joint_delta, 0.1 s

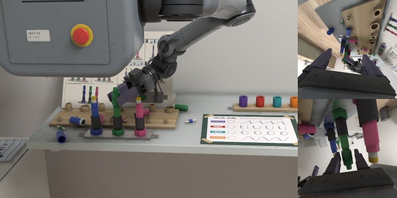R joints 79 26 -114 83 -37 62 25, 362 -3 130, -68 65 -34, -69 -72 0, 43. L joints 97 53 -109 95 -63 39 22, 456 215 200, -26 -55 -79, 90 -43 0, 94. Torso joints 606. Base. Camera -1018 -364 621, 93 17 -33, 17 -98 -4

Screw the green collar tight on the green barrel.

R567499477579487375536500 B500500500
